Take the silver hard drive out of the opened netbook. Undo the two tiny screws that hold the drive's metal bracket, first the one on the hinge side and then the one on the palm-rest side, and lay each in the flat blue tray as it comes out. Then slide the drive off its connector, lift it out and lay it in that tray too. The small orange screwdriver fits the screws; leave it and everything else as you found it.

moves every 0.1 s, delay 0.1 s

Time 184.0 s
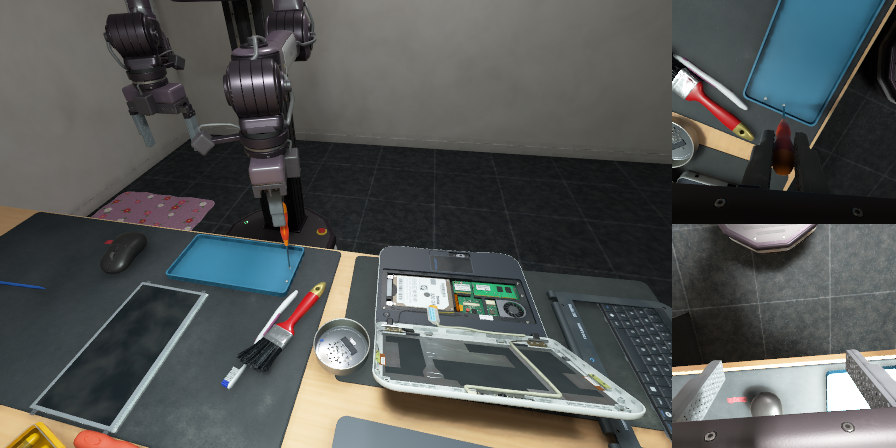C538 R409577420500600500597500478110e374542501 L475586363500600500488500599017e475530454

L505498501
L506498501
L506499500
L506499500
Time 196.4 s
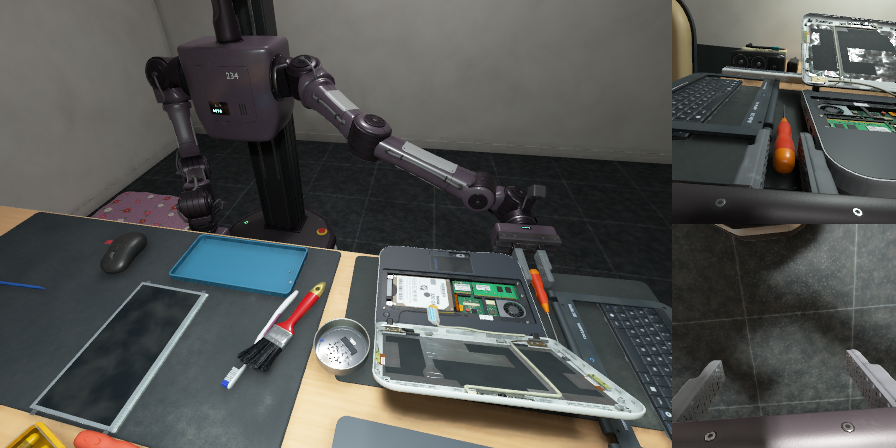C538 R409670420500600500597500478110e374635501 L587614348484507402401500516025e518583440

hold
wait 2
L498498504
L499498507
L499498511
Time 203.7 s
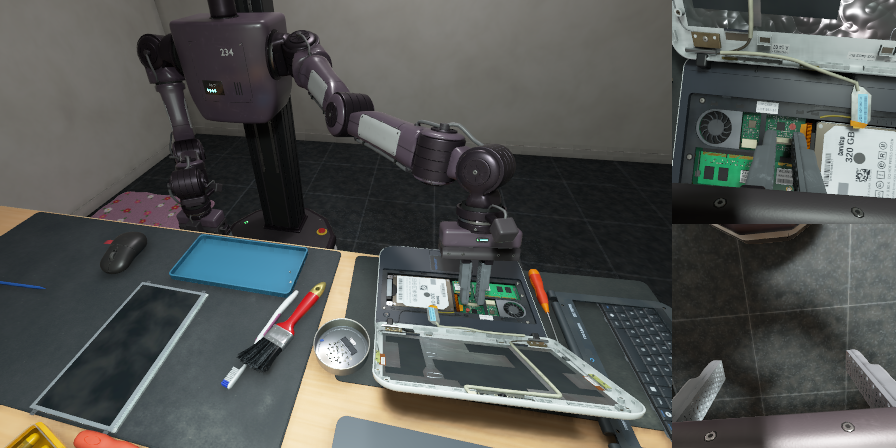C538 R409655420500600500597500478110e374620501 L554612337500594465401505513013e506566433

hold
hold
hold
L499499502500500500516
hold
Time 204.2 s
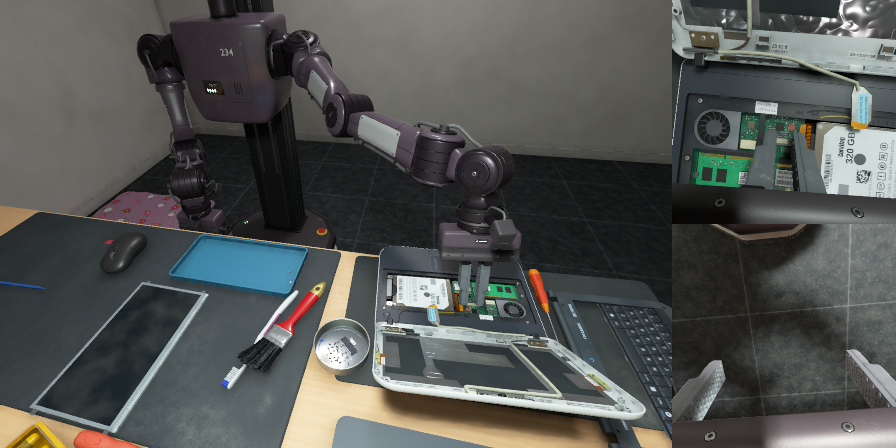C538 R409655420500600500597500478110e374620501 L554612337500593465401505513013e506567433

hold
hold
hold
hold
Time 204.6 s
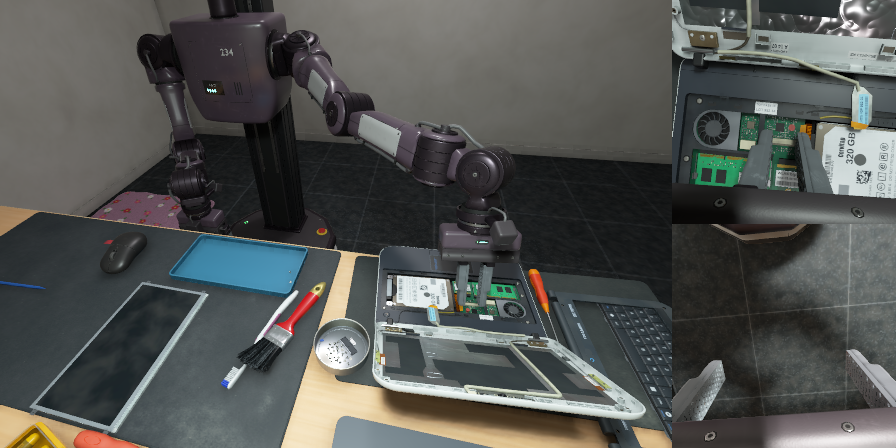C538 R409655420500600500597500478110e374620501 L554612337500594465401505513020e506566433

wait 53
L499497502
L499496502
L499495502
L499493503
hold
L498493503
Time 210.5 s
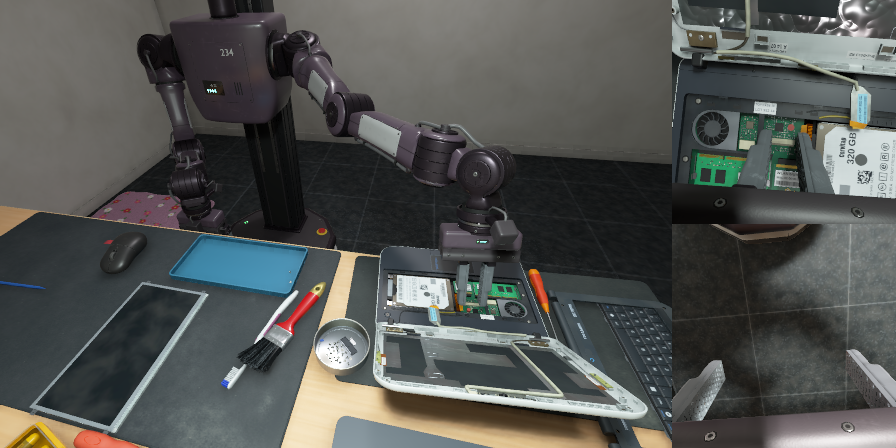C538 R409655420500600500597500478110e374620501 L554612337500594465401505513021e506566433

hold
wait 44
L499496503500500499491
hold
hold
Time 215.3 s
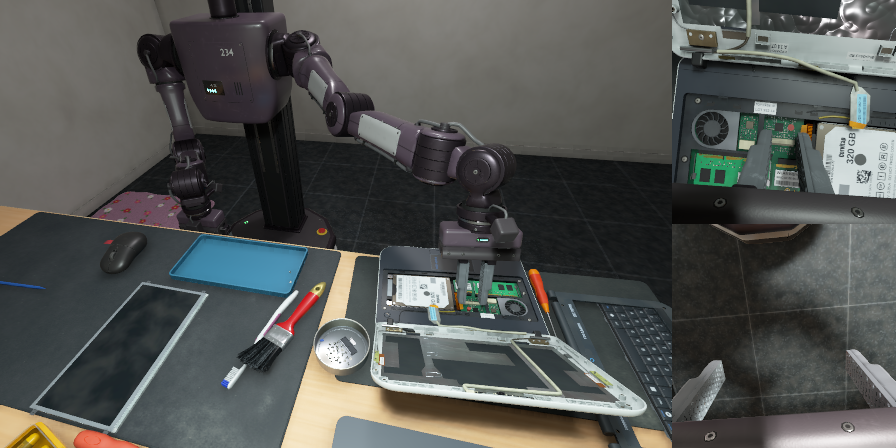C538 R409655420500600500597500478110e374620502 L554611337500594465401505513021e506566433

hold
hold
L498500502
L498501502
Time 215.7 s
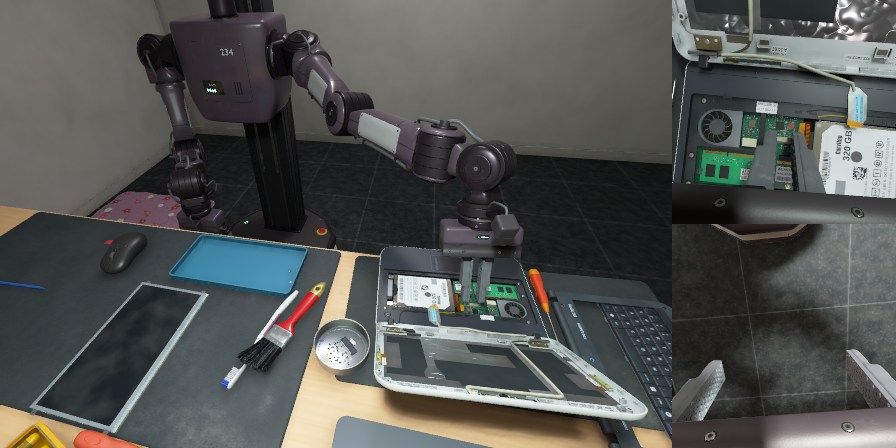C538 R409655420500600500597500478110e374620502 L554610337500594465401505513012e506566433

hold
hold
hold
L498496502500500500540
L498494502500500500540
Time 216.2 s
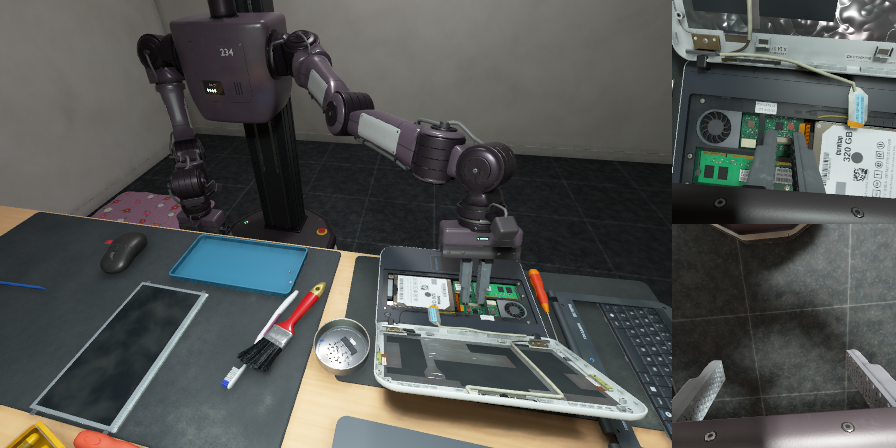C538 R409655420500600500597500478110e374620501 L554611337500594465401505513012e506566433

L497492503500500501540
L494491504501501502540
L489492504502501502540
L485494504503501503540
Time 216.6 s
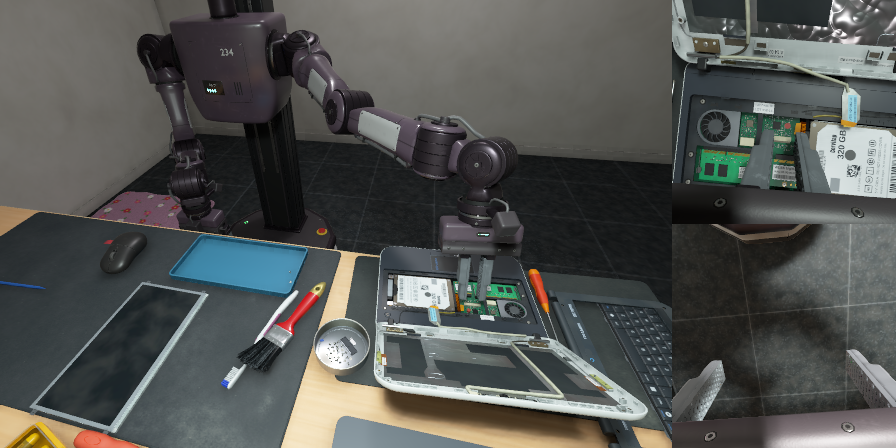C538 R409655420500600500597500478110e374620501 L553608337499594466401503514025e506564433

L483496504503501504540
L483496505503501504540
L483497505504501504540
L483497505504502504531
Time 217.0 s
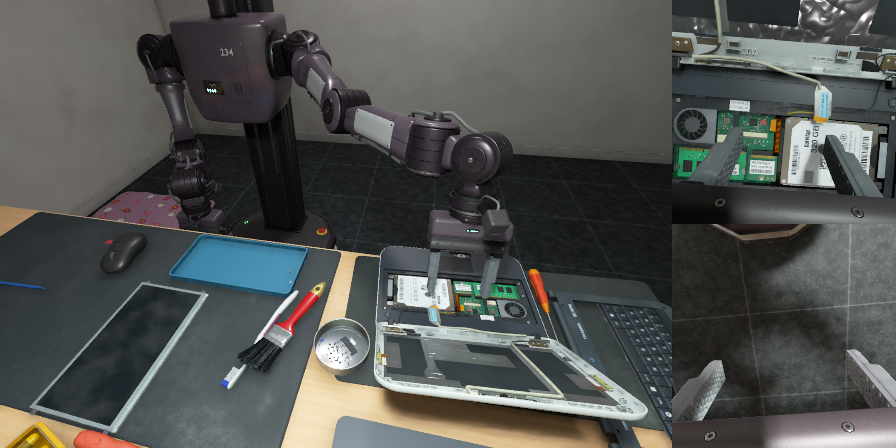C538 R409655420500600500597500478110e374620501 L546606338493595470401498515079e505564432

L482496506504502504500
L482496505503501504500
L484497504503501504500
L486498505503501504500
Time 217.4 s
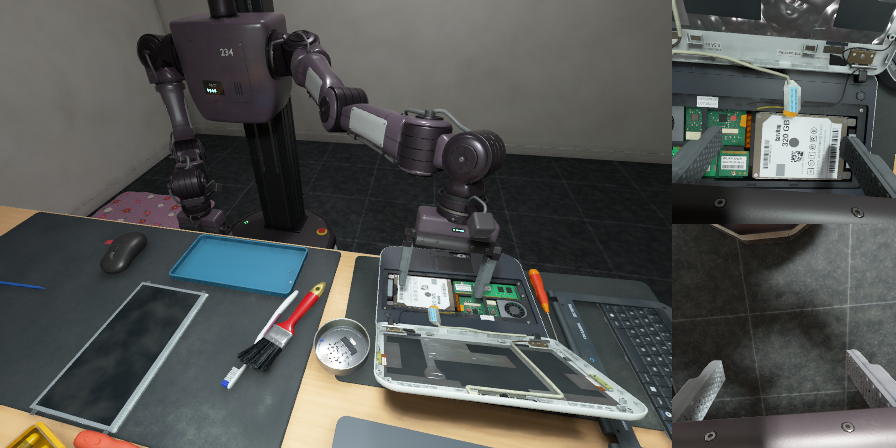C538 R409655420500600500597500478110e374620501 L539606340487596476402491517110e503563431

L490500505
L493502504501501501500
L496503503
L498502502
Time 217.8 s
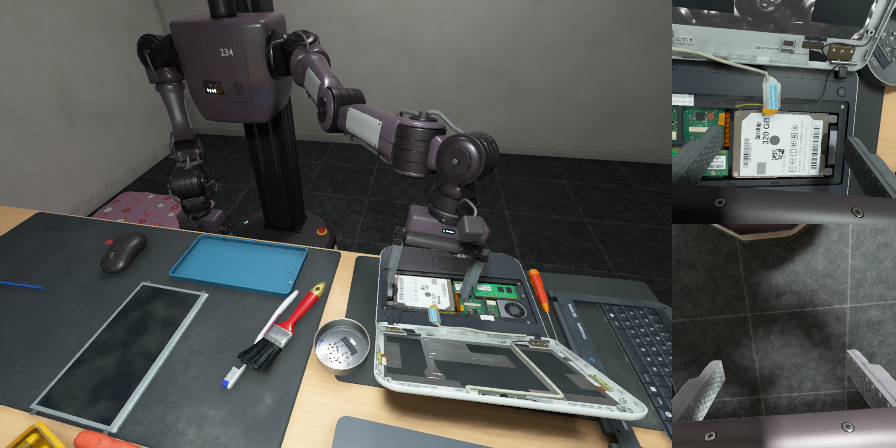C538 R409655420500600500597500478110e374620501 L535606341483596480403487518110e502562431

L498503502
L498502502
hold
hold
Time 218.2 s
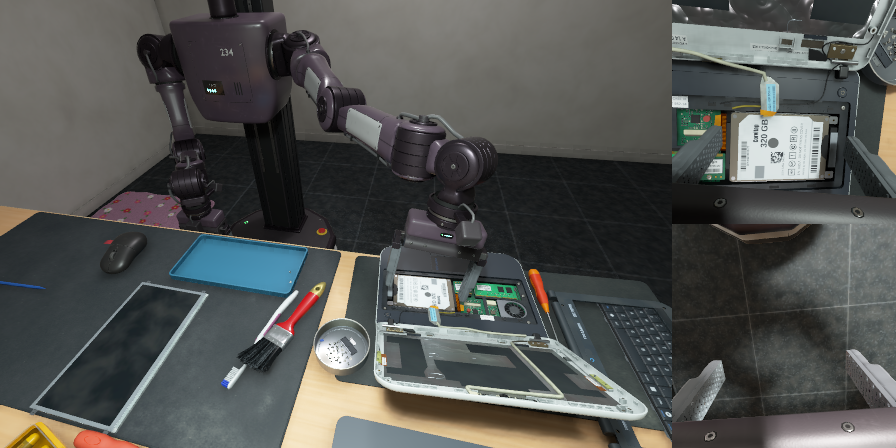C538 R409655420500600500597500478110e374620501 L535608340483596480403487518110e502562431

L499498503
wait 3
L499500503
L499502503
L498503502
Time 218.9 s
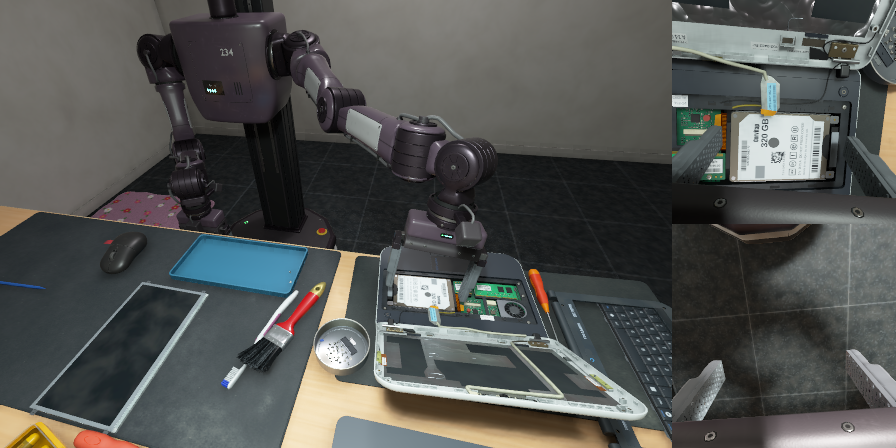C538 R409655420500600500597500478110e374620501 L535608341483596480403487518110e502563431

L498503502
L499503503
L499503503
L499504503
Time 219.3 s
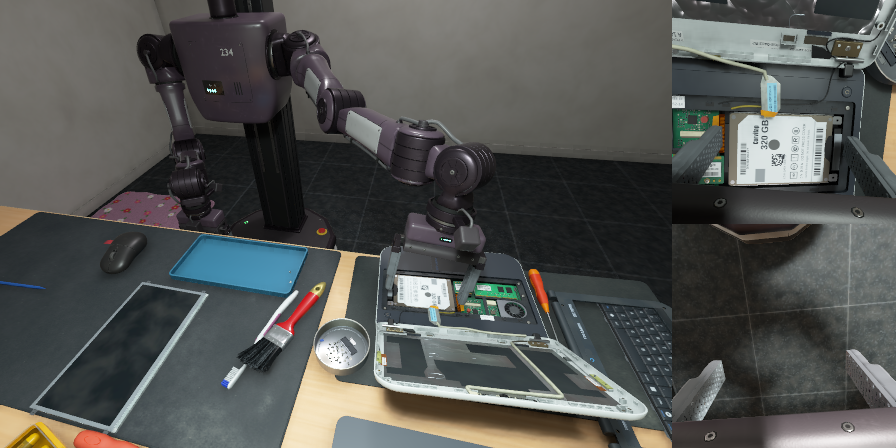C538 R409655420500600500597500478110e374620501 L535610341483596480403487518110e502563431

L499506503
L499506503
L498506502
L498506502
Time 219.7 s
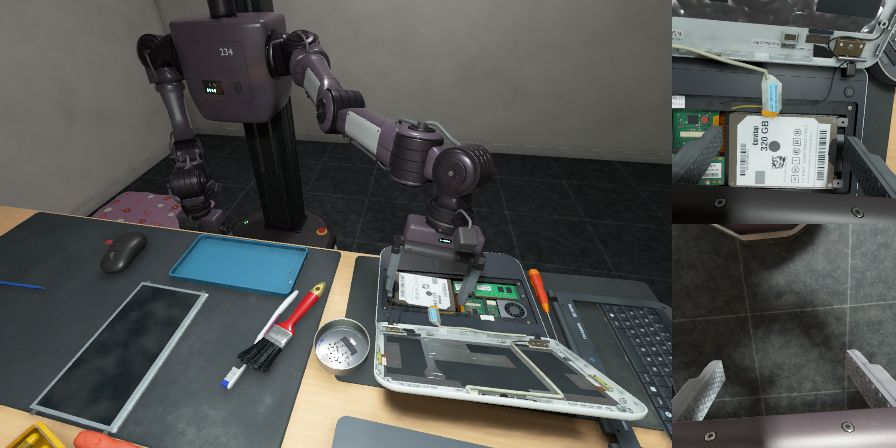C538 R409655420500600500597500478110e374620501 L535610341484596479402488518109e502564431

hold
L498506503501500502500
hold
hold
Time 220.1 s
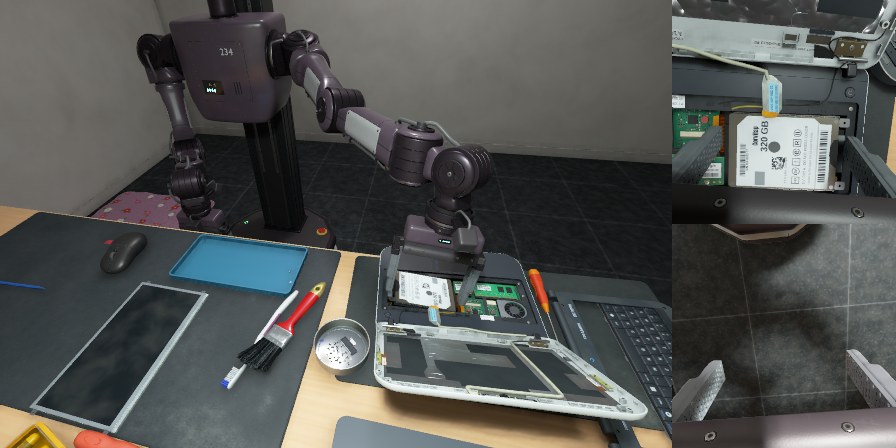C538 R409655420500600500597500478110e374620501 L535611340484597479402488518109e502563431

hold
L498506503501500502496
hold
hold
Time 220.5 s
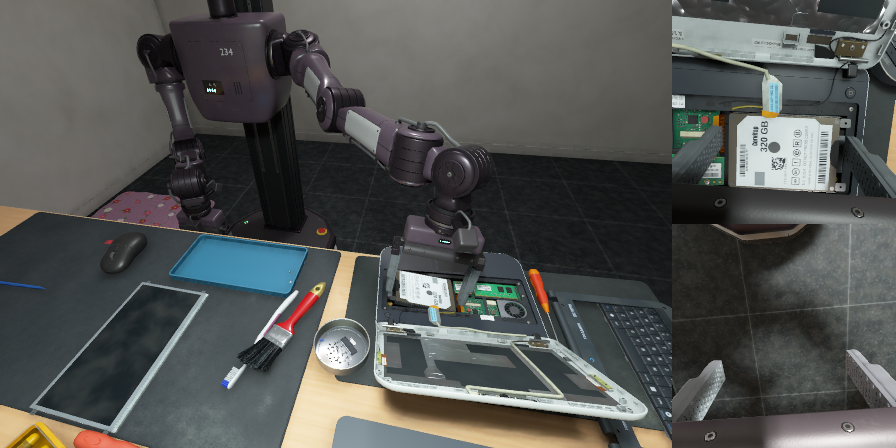C538 R409655420500600500597500478110e374620501 L535611340485597480402488517109e502563431

hold
L497505503500501502496
hold
L497505503501500502496
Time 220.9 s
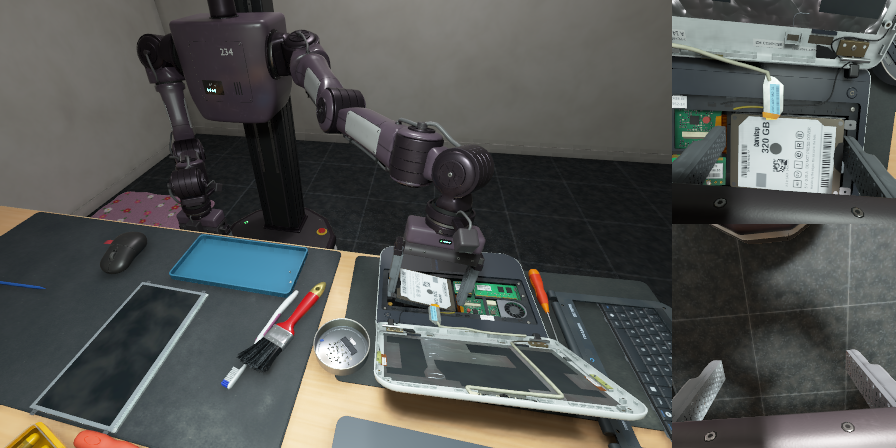C538 R409655420500600500597500478110e374620501 L535611340485597479402489518103e502563431

hold
L498505503501500502496
hold
L498506503500500502496
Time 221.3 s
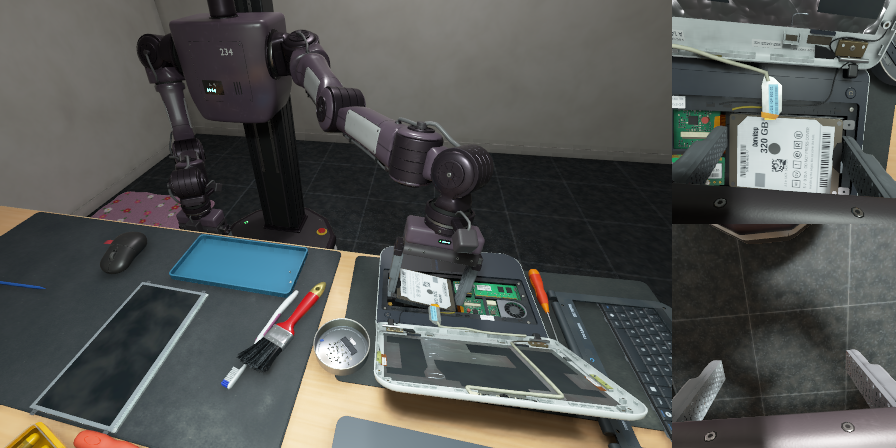C538 R409655420500600500597500478110e374620501 L535611340485597480402488518101e502563431

hold
L498505503501500502505
hold
hold
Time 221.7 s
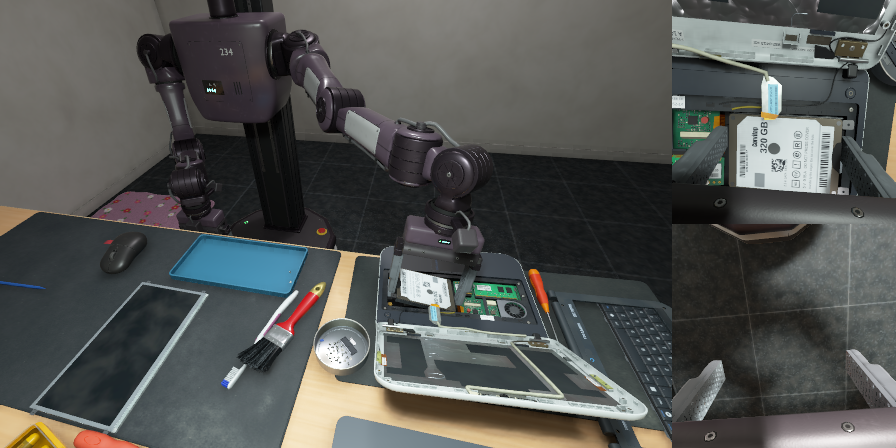C538 R409655420500600500597500478110e374620501 L535611340485597480402488517100e502563431

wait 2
L498504503500501503500
L498502503
L497501504501500503500
L495501504
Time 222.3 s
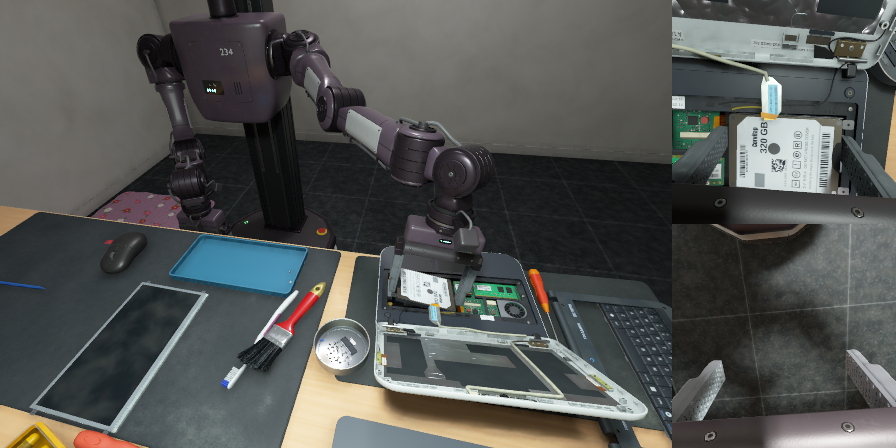C538 R409655420500600500597500478110e374620501 L535611340484596480402487518100e502563431

L492500504
L489500503500501502500
L488500503
L488500504
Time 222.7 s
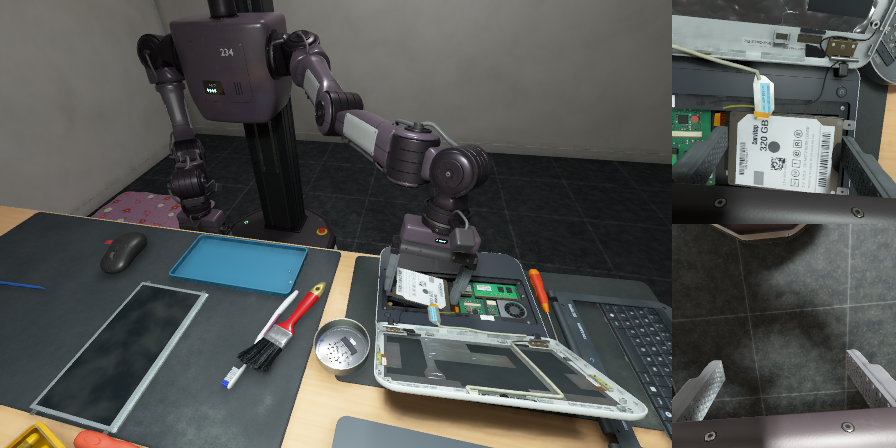C538 R409655420500600500597500478110e374620501 L533610341482596480403486518100e501565431

L489501504500500500500
L492501503500500499500
L494501502500500498500
L496501502500499498500
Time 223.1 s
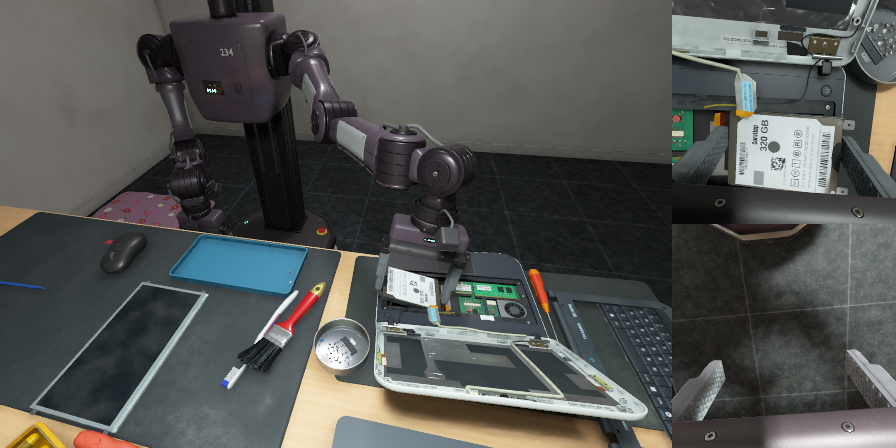C538 R409655420500600500597500478110e374620501 L529611341484597480402487518100e498569431

L497500502500499498500
L498500502500500498500
hold
L499499502499500499500
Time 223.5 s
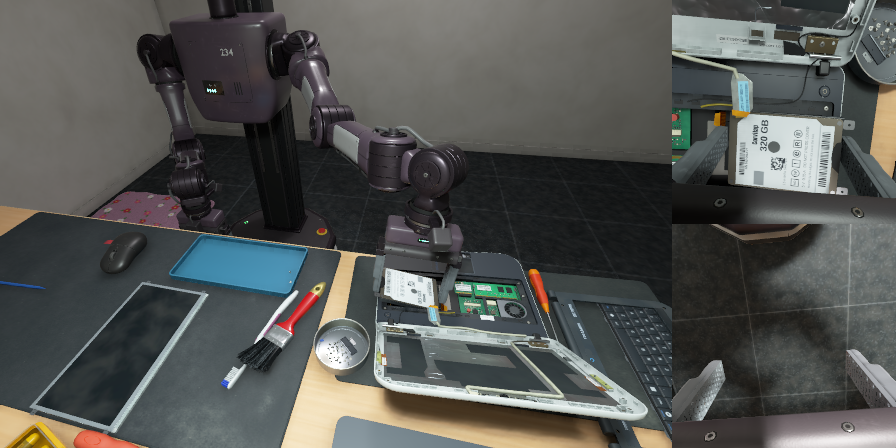C538 R409655420500600500597500478110e374620501 L529611341488597480402491517100e497572431

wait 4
L500499502
hold
hold
hold
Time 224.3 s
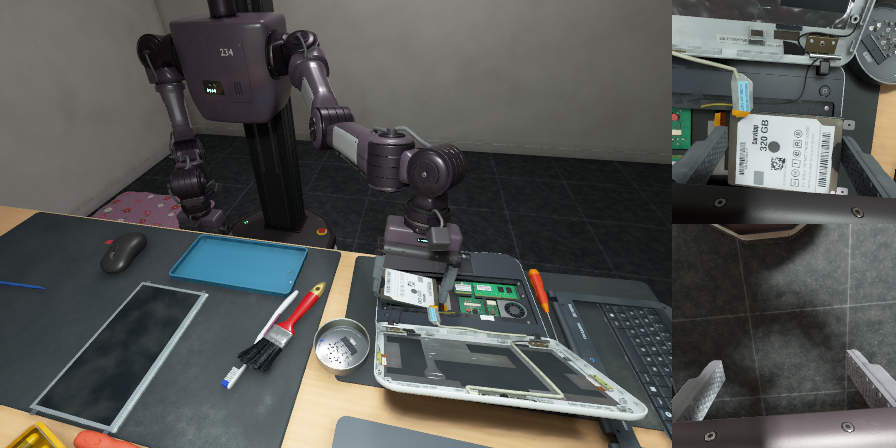C538 R409655420500600500597500478110e374620501 L529611341488597479402492517100e497573432

L500499501500500500510
hold
L499499502
hold
hold
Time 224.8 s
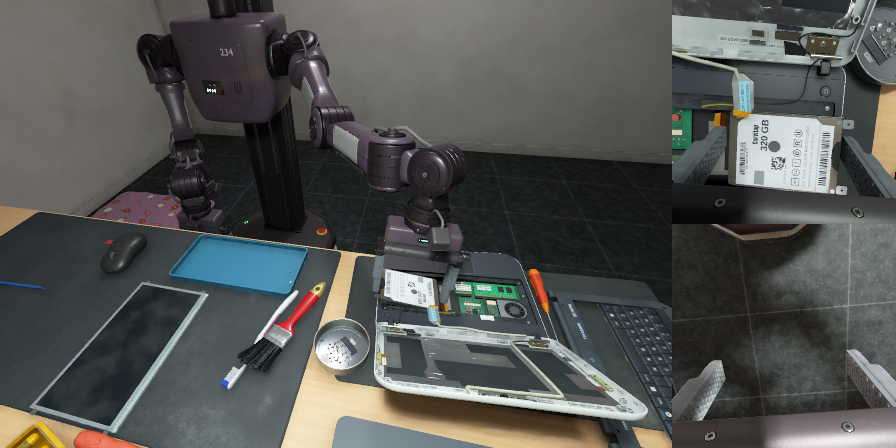C538 R409655420500600500597500478110e374620501 L529611341488597479402492517109e497573432

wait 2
L498498502
L497498502
L497498502
L497495502
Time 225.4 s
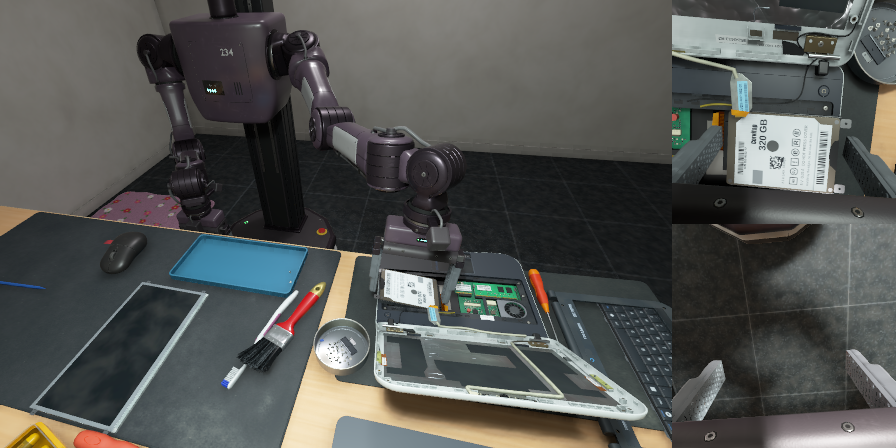C538 R409655420500600500597500478110e374620501 L528611341488597479402492517110e496573432

L498491502
L499488502
L499485502
L499485501
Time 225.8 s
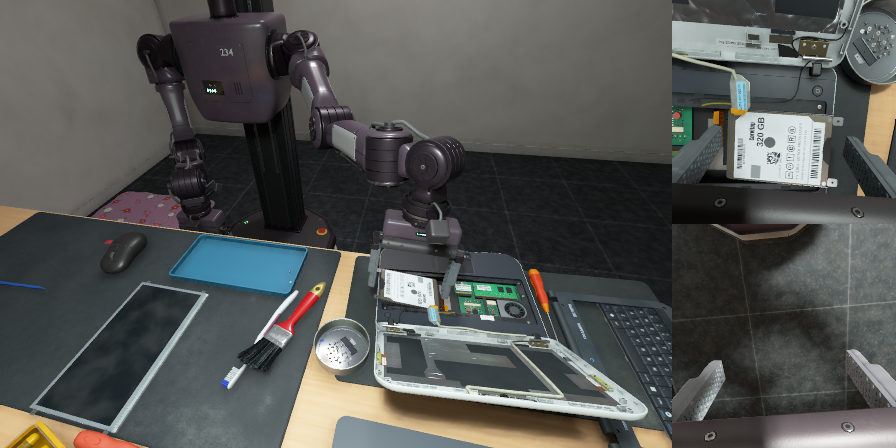C538 R409655420500600500597500478110e374620501 L528607342488597479402492517110e496572431

L499488501
L499493502
hold
hold
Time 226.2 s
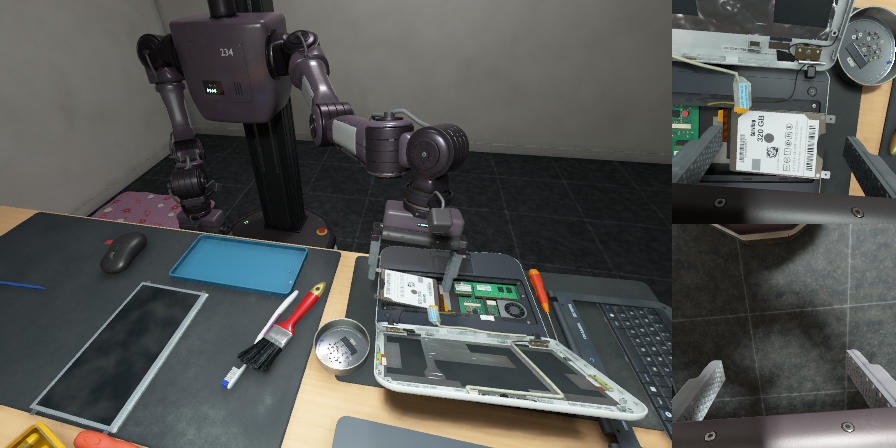C538 R409655420500600500597500478110e374620501 L528604341488597479402492517110e497571431

hold
L498498503501506499475
L497498504503514497500
L495497506505525494500
L493496507506535492500
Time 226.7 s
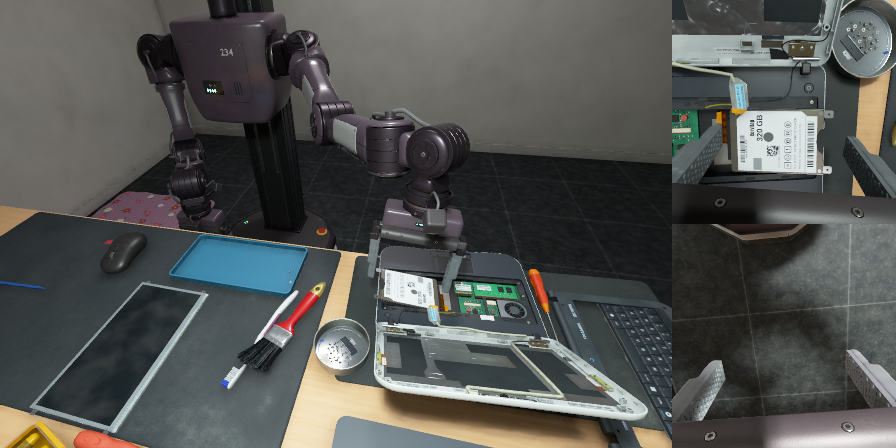C538 R409655420500600500597500478110e374620501 L527603342488598482404493527109e497569431

L493496508505541491500
L493497507504544492500
L493499506503546493500
L493500504502547495500
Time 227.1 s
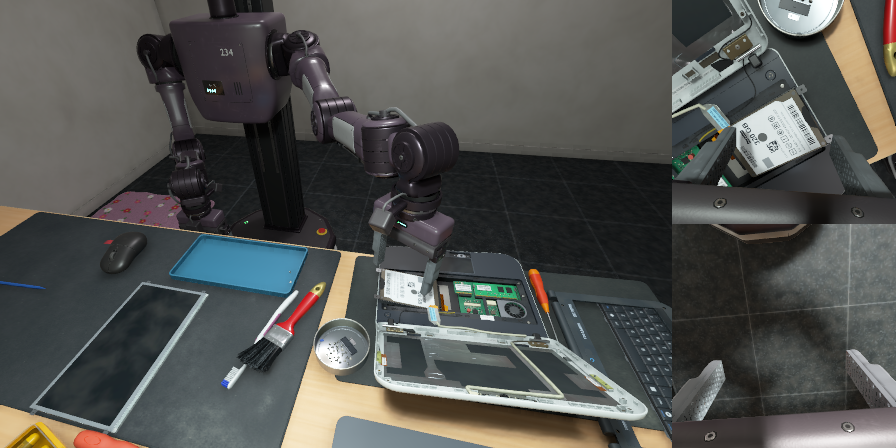C538 R409655420500600500597500478110e374620501 L525603344495600495435500576085e498568430

L494502503502544497500
L495503503501539498500
L496504503500529498500
L497505502500519499500
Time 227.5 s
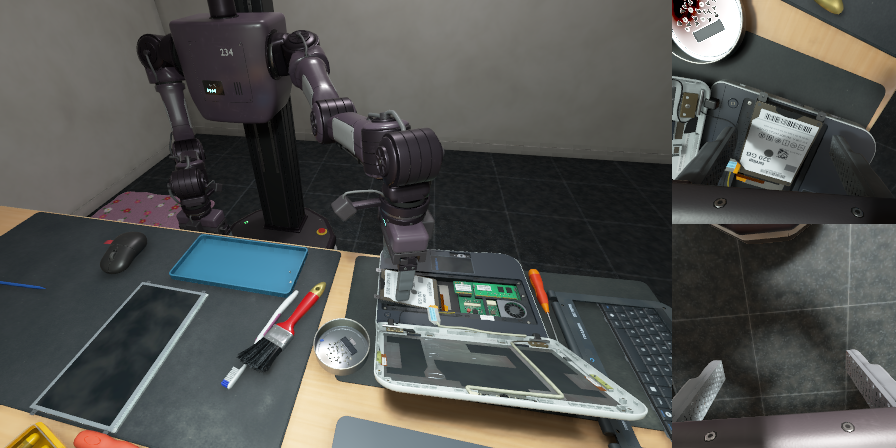C538 R409655420500600500597500478110e374620501 L523604345499600500497500600085e498569431

L497504502500509500500
L498503502
L499502502500500500500
hold
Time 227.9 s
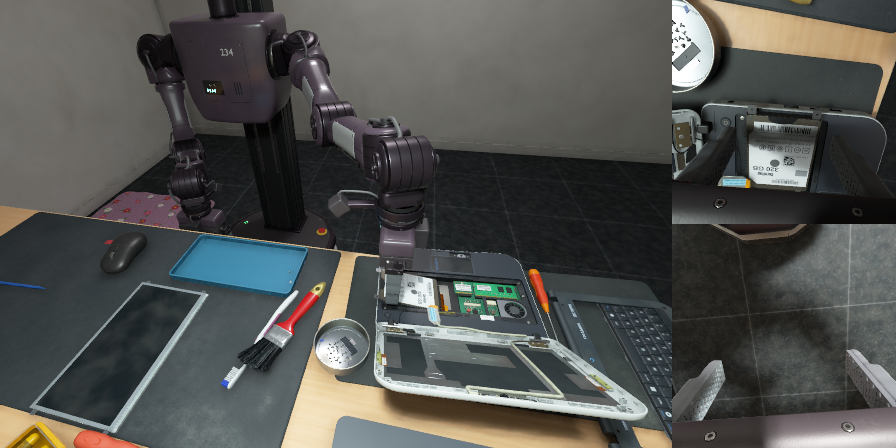C538 R409655420500600500597500478110e374620501 L522606345500600500515500599085e497570431

hold
L499498502
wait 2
L499500502
L499501502
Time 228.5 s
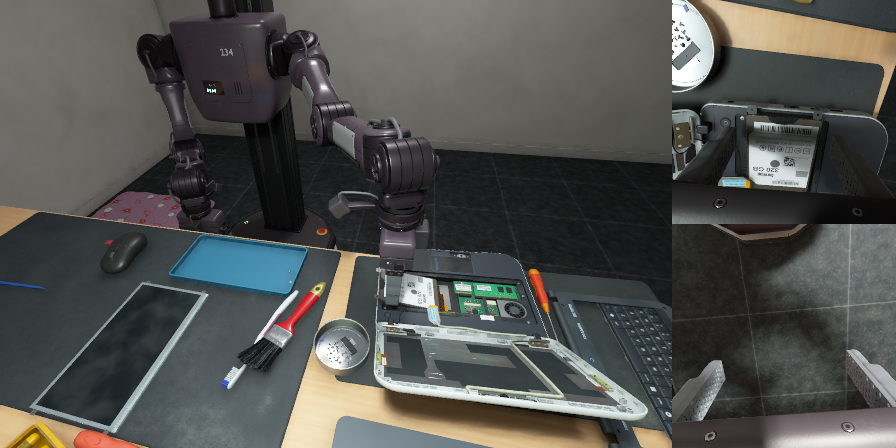C538 R409655420500600500597500478110e374620501 L522606345500600500515500599085e498570431

L499503502
L498504502
L498505502
L499505501
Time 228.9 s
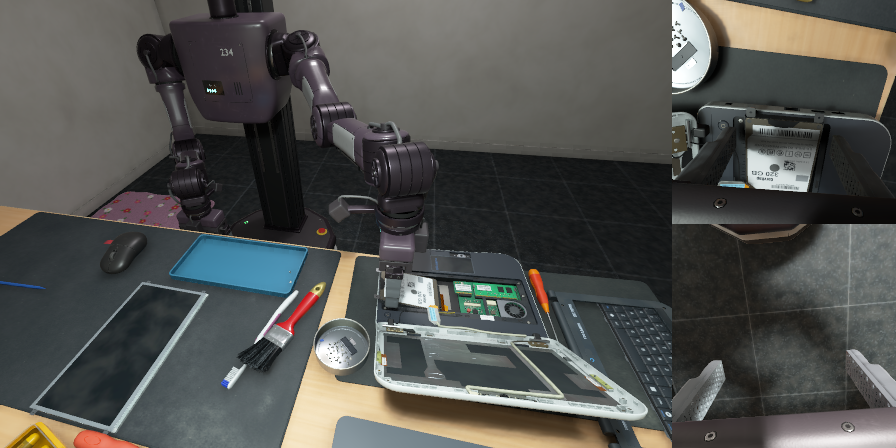C538 R409655420500600500597500478110e374620501 L522608345500600500515500599085e497571431

L499503501
L499501502
L499500502
hold
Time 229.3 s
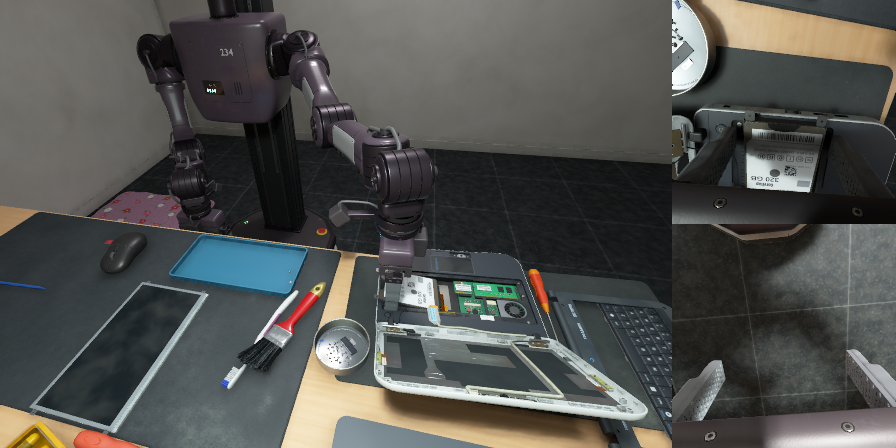C538 R409655420500600500597500478110e374620501 L522610345500600500515500599085e497571431

hold
hold
L499498502500500500470
hold
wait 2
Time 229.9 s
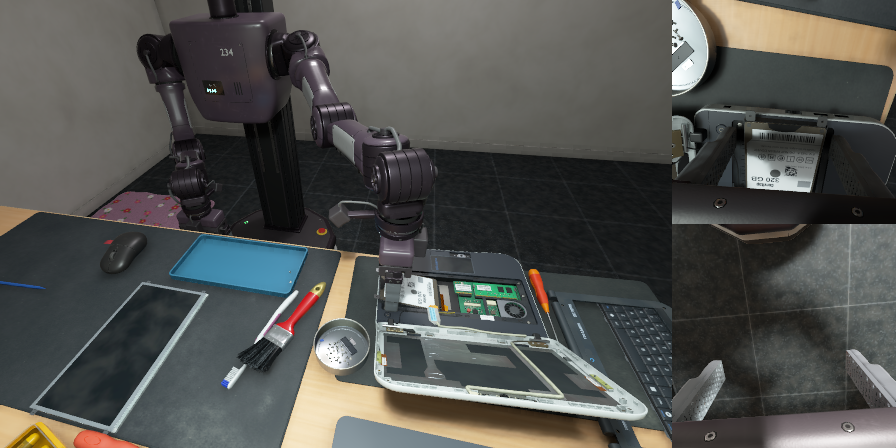C538 R409655420500600500597500478110e374620501 L522610345500600500515500599085e497571431

hold
hold
hold
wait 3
L497498502500500499500
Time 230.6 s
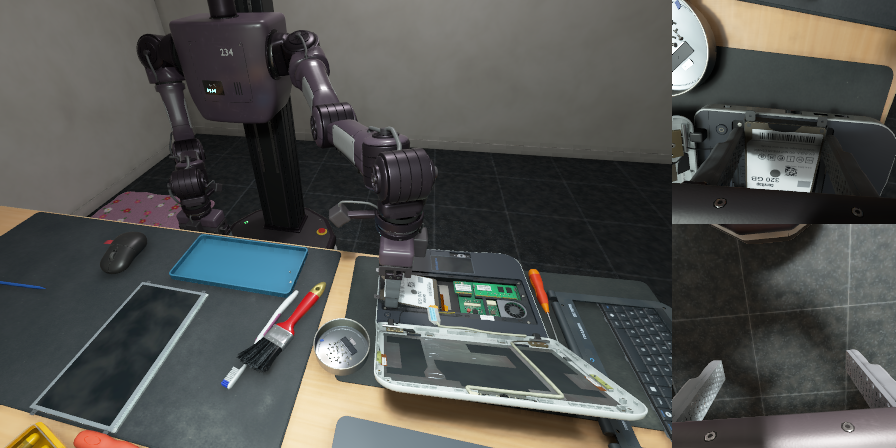C538 R409655420500600500597500478110e374620501 L522610345500600500515500599069e497571431

L495496503500500497500
L492494503499500496500
L489492503499500495500
L487490504500500494500
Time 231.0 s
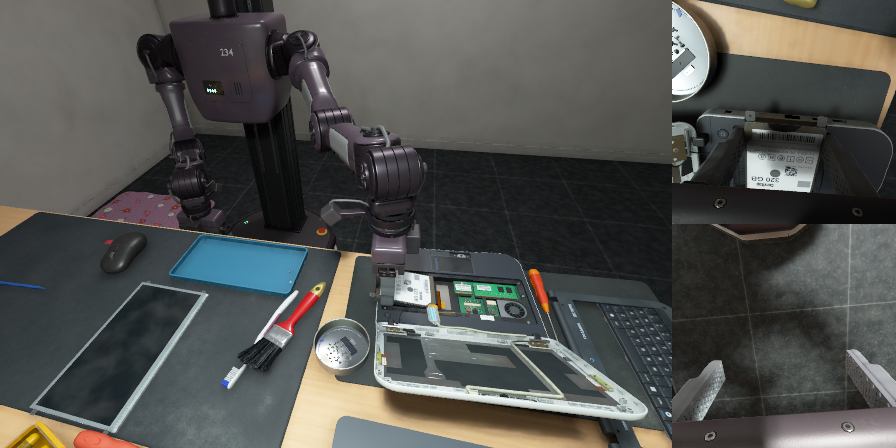C538 R409655420500600500597500478110e374620501 L520609345504600499515500599069e496574432

L484490504499500493500
L481489504499500493500
L480489504500500495500
L480488504500500497500
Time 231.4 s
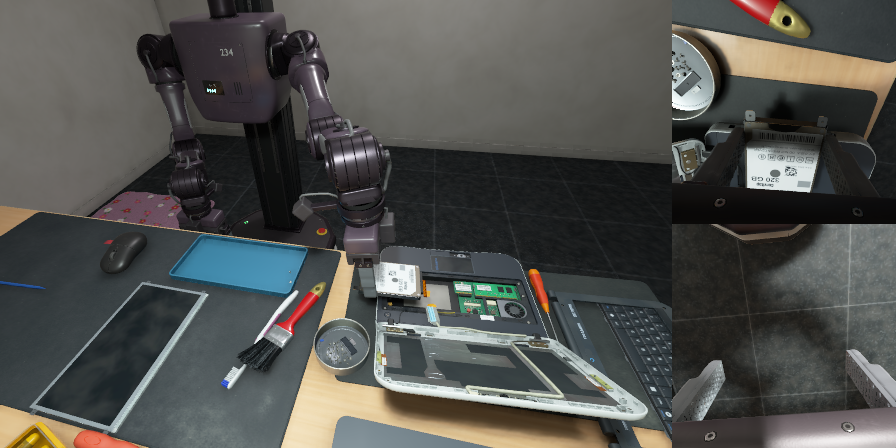C538 R409655420500600500597500478110e374620501 L513605347514599498514500599069e493579433

L480489504500500498500
L484491503
L490493502
L495495501
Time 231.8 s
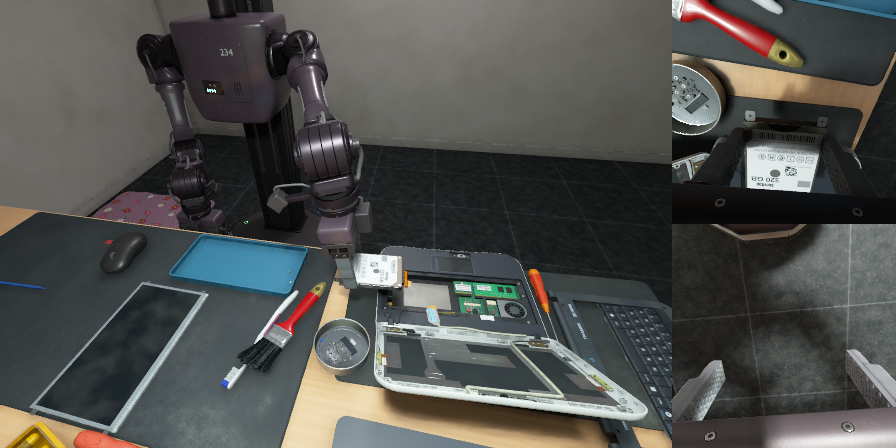C538 R409655420500600500597500478110e374620501 L505601348517599498515500599069e491581433

hold
L499499502
hold
hold
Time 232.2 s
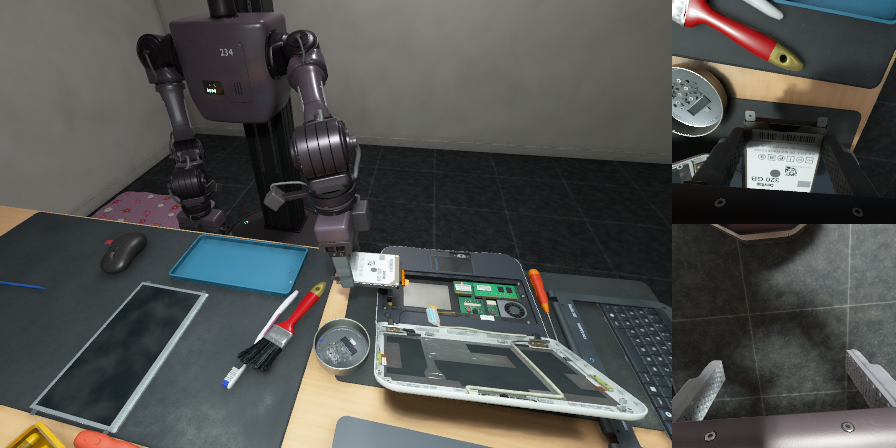C538 R409655420500600500597500478110e374620501 L505601348516599498514500599069e490580433

R499498501 L499499501
R499495501e501495499 Le500496500
R500492501e501491499 Le500494501
R500489501e501488498 Le500493502
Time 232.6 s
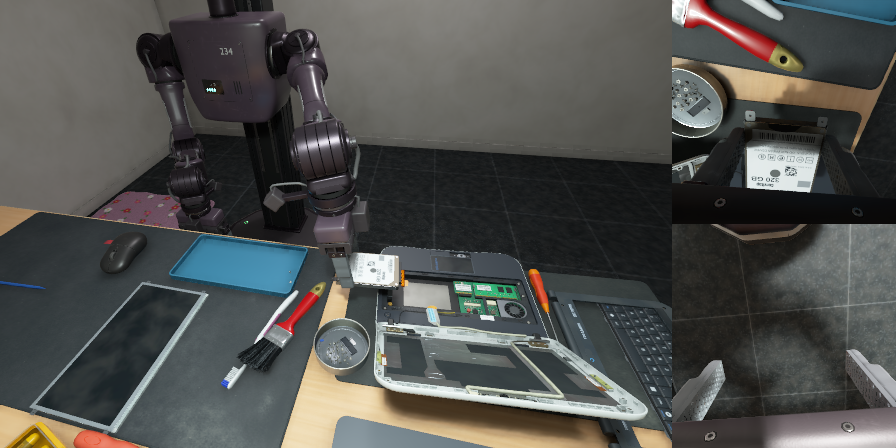C538 R409654420500600500597500478110e374620501 L505601348516599498514500599069e490580433

R500487501e501487498 Le499492502
R499485500e501484499 Le499490502
R499483500e501482499 Le499488503
R499481501e501480499 Le499487503
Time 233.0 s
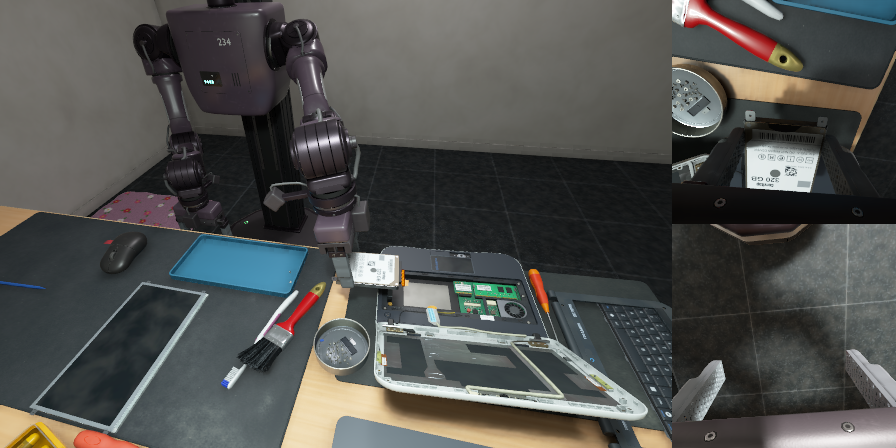C538 R409648420500600500597500478110e374614501 L505601348516599498515500599069e490577434

R500480501e501479499 Le499486503
R500479501e501479499 Le499485503
R499479501e501479498 Le499485503
R499478501e501479498 Le499485503
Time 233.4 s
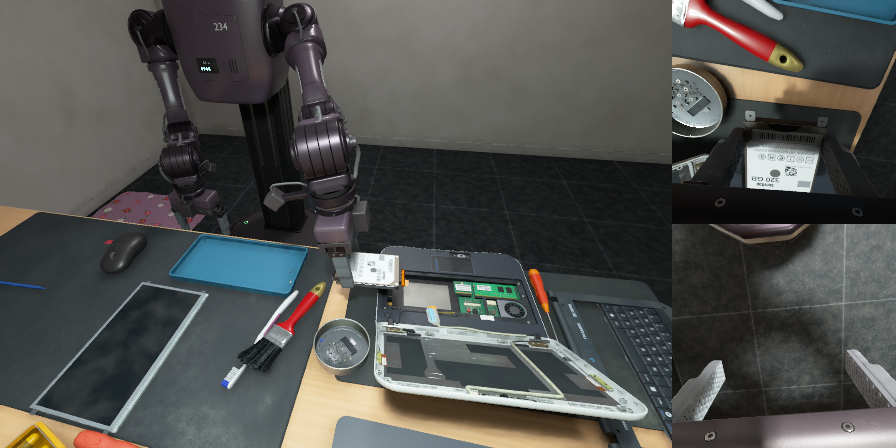C538 R409639420500600500597500478110e374605501 L505601348516599498514500599069e490572436

R499479501e501479498 Le499484502
R500480501e501479499 Le499484502
R500481501e501479499 Le499483502
R499483501e501481499 Le499484501
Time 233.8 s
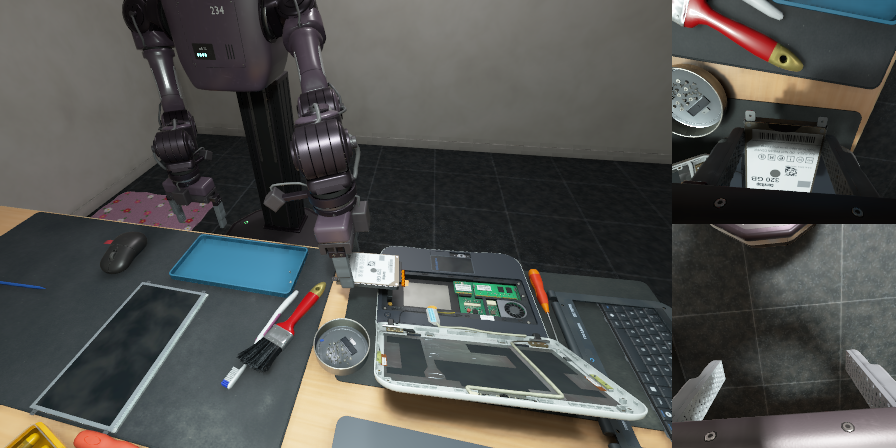C538 R409630420500600500597500478110e374597501 L505601348516599498514500599069e490566438

R499485501e501484499 Le499486501
R499487501e501487498 Le500488500
R500489501e501490498 Le500490500
R500492501e501493498 L499497502
